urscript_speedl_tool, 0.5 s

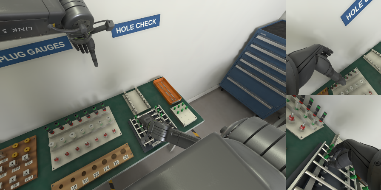R 3 660 304, -7 99 12, -49 -14 86, 15, tips 12 26 105, 19 53 105, 5 53 105, -8 34 55, -18 33 50. L -188 279 402, 0 100 0, 48 0 -88, 81, tips 13 10 103, 18 -89 104, 3 -90 105, -11 -90 102, -24 -88 86. Base. Head -29 52. Camera 1557, 0 78 62, 100 0 0

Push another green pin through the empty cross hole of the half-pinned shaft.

speedl(in_tool([0.001, -0.002, 0.016, 0.00, 0.01, 0.00]), a=5) # right
rq_move(208) # right
set_thumb([0.000, 0.000, 0.000]) # right
set_index([0.000, 0.000, 0.000]) # right
set_middle([0.000, 0.000, 0.000]) # right
set_ring([0.000, 0.000, 0.000]) # right
set_little([0.000, 0.000, 0.000]) # right
speedl(in_tool([-0.002, 0.000, 0.000, 0.00, 0.00, 0.00]), a=5) # left
rq_move(0) # left
set_thumb([0.000, 0.000, 0.000]) # left
set_index([0.000, 0.000, 0.000]) # left
set_middle([0.000, 0.000, 0.000]) # left
set_ring([0.000, 0.000, 0.000]) # left
set_little([0.000, 0.000, 0.000]) # left
set_base([0.000, 0.000, 0.000])
set_head([0.00, 0.00])
